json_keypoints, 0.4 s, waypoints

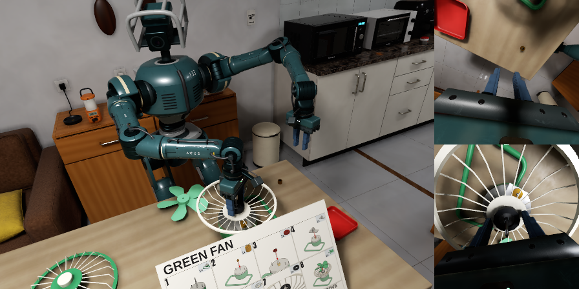R 578 -92 122, 0 0 -100, 45 -90 0, 63. L 549 236 198, 0 0 -100, -100 -5 0, 28. Base. Camera 1121 -482 759, -72 45 -52, 57 81 -9
{"right": {"points": [577.5, -92.2, 242.1, 559.3, -55.3, 122.0, 596.2, -129.5, 122.2]}, "left": {"points": [550.0, 235.7, 317.5, 525.3, 234.8, 197.6, 573.6, 237.1, 197.4]}, "base": [0.0, 0.0, 0.000]}

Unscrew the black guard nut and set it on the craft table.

{"right": {"points": [577.5, -93.0, 242.5, 583.0, -72.0, 122.5, 572.6, -113.5, 122.4]}, "left": {"points": [550.1, 235.9, 318.1, 525.4, 234.9, 198.2, 573.7, 237.3, 198.1]}, "base": [-0.1, 0.0, 0.000]}
